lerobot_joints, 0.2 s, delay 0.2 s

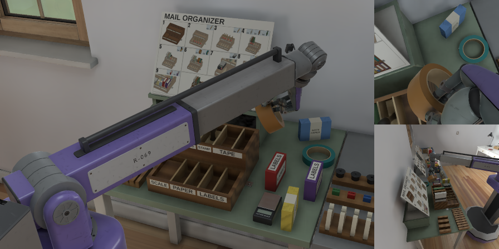R joints 29 93 307 24 -99 29, 754 -262 1023, -26 79 -55, 52 -37 -77, 11, tips 15 35 121, 24 61 122, 7 61 122, -8 28 64, -17 31 57. Torso joints 676. Base. Camera -531 -626 1822, 75 38 -54, 41 -91 -7
{"j1.pos": 29.5, "j2.pos": 92.9, "j3.pos": 307.3, "j4.pos": 24.5, "j5.pos": -98.9, "j6.pos": 29.5, "grip.pos": 12, "thumb_x.pos": 15.2, "thumb_y.pos": 34.8, "thumb_z.pos": 121.4, "index_x.pos": 23.6, "index_y.pos": 60.5, "index_z.pos": 122.5, "middle_x.pos": 6.6, "middle_y.pos": 60.8, "middle_z.pos": 122.4, "ring_x.pos": -8.1, "ring_y.pos": 28.3, "ring_z.pos": 64.2, "little_x.pos": -17.2, "little_y.pos": 30.7, "little_z.pos": 56.8, "t1.pos": 675.7, "forward.pos": 0.0, "left.pos": 0.0, "turn_left.pos": 0.0}

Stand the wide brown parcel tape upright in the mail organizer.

{"j1.pos": 30.0, "j2.pos": 92.6, "j3.pos": 294.4, "j4.pos": 31.7, "j5.pos": -106.9, "j6.pos": 44.8, "grip.pos": 0, "thumb_x.pos": 18.9, "thumb_y.pos": 62.7, "thumb_z.pos": 108.2, "index_x.pos": 21.4, "index_y.pos": 44.7, "index_z.pos": 117.3, "middle_x.pos": 5.4, "middle_y.pos": 46.4, "middle_z.pos": 115.5, "ring_x.pos": -8.5, "ring_y.pos": 28.3, "ring_z.pos": 62.6, "little_x.pos": -16.5, "little_y.pos": 30.9, "little_z.pos": 57.6, "t1.pos": 675.8, "forward.pos": 0.1, "left.pos": 0.1, "turn_left.pos": 0.0}
